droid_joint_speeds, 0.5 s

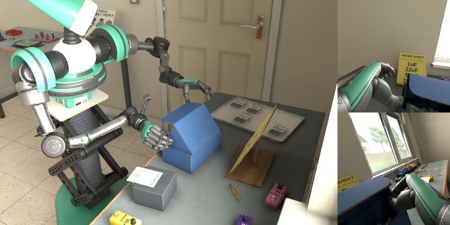R joints 33 11 -55 102 -57 -78 131, 584 -11 912, 89 26 -37, 40 -83 40, 1, tips 16 37 124, 17 54 125, 4 52 123, -12 53 121, -28 51 109. L joints 28 74 -36 132 -8 -49 127, 553 225 964, 69 -44 -58, -71 -56 -43, 67, tips 15 -6 125, 21 -88 125, 4 -87 125, -13 -88 122, -28 -90 109. Torso joints 212. Base. Camera 1227 -772 1598, -56 66 -49, 78 63 -4

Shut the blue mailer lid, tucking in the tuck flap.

[0.00, 0.00, 0.00, 0.00, 0.00, 0.00, 0.00, 1.00, -0.003, 0.001, -0.001, 0.000, -0.002, 0.000, 0.000, 0.000, 0.000, 0.000, 0.000, 0.000, 0.000, 0.000, 0.000, 0.76, -0.12, -0.15, -0.21, 1.37, -0.13, -1.43, 0.30, 0.000, 0.000, 0.000, 0.000, 0.000, 0.000, 0.000, 0.000, 0.000, 0.000, 0.000, 0.000, 0.000, 0.000, 0.000, 0.000, 0.000, 0.000, 0.000]
